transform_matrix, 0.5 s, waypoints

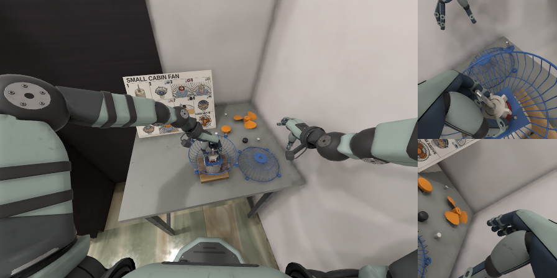R 502 -278 170, 39 -7 -92, 91 17 37, 81, tips 13 -10 103, 18 89 104, 3 89 105, -11 90 102. L 448 -6 107, -30 -10 -95, -33 94 0, 24, tips 13 -14 105, 12 -65 105, 5 -36 62, -8 -34 55. Base. Camera 133 2 559, 66 1 -75, 2 -100 0
right matrix: -0.129 0.913 0.387 0.502 0.984 0.167 -0.066 -0.278 -0.125 0.372 -0.920 0.170; gripper: 0.081; thumb: 0.013 -0.010 0.103; index: 0.018 0.089 0.104; middle: 0.003 0.089 0.105; ring: -0.011 0.090 0.102
left matrix: -0.897 -0.328 -0.297 0.448 -0.311 0.945 -0.105 -0.006 0.315 -0.002 -0.949 0.107; gripper: 0.024; thumb: 0.013 -0.014 0.105; index: 0.012 -0.065 0.105; middle: 0.005 -0.036 0.062; ring: -0.008 -0.034 0.055
base: 0.000 0.000 0.000

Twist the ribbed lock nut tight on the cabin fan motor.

right matrix: -0.129 0.913 0.387 0.501 0.984 0.167 -0.065 -0.279 -0.124 0.372 -0.920 0.170
left matrix: -0.688 0.689 -0.229 0.445 0.656 0.725 0.210 -0.007 0.311 -0.006 -0.950 0.110; gripper: 0.023; thumb: 0.013 -0.014 0.104; index: 0.013 -0.062 0.105; middle: 0.005 -0.037 0.061
